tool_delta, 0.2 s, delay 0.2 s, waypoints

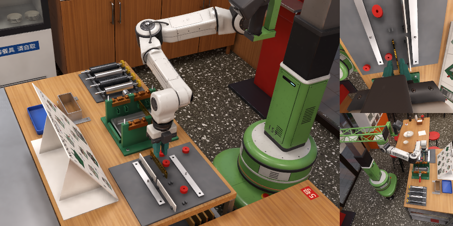R 32 1040 1111, 0 100 0, -88 0 -47, 20. Base. Camera 1953, 4 61 79, 100 -6 0

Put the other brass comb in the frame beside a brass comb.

R498500508500500500500 B500500500
